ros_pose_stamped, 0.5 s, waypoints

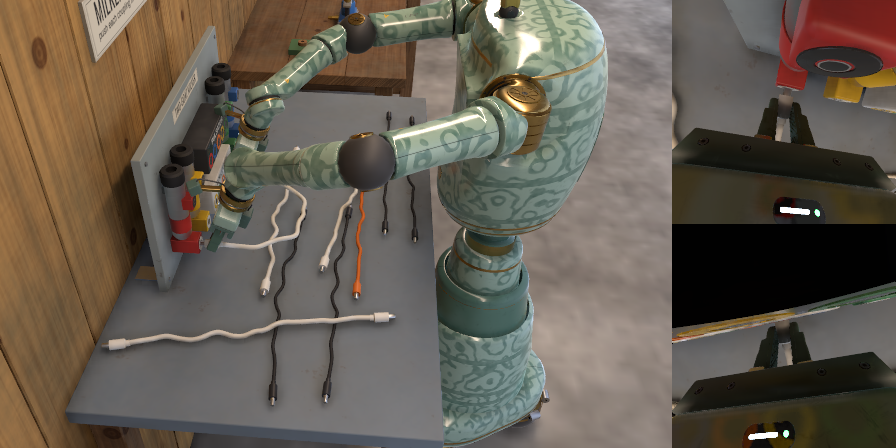R 638 15 81, 41 0 -91, 0 -100 0, 17. L 628 275 81, 41 -1 -91, 0 -100 0, 17. Base. Camera 310 1289 983, 5 -77 -64, -100 -7 1
right_pose: {position: {x: 0.6377, y: 0.0148, z: 0.0808}, orientation: {x: 0.978, y: 0.001, z: 0.210, w: 0.001}}
right_gripper: {position: 0.0172}
left_pose: {position: {x: 0.6285, y: 0.2745, z: 0.0810}, orientation: {x: 0.977, y: -0.002, z: 0.212, w: 0.003}}
left_gripper: {position: 0.0172}
base: {forward: 0.0000, left: 0.0000, turn_left: 0.000}

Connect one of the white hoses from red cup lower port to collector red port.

right_pose: {position: {x: 0.6409, y: 0.0143, z: 0.0812}, orientation: {x: 0.974, y: 0.005, z: 0.226, w: -0.002}}
right_gripper: {position: 0.0001}
left_pose: {position: {x: 0.6493, y: 0.2737, z: 0.0804}, orientation: {x: 0.977, y: -0.004, z: 0.214, w: 0.005}}
left_gripper: {position: 0.0002}
base: {forward: 0.0003, left: 0.0001, turn_left: 0.002}
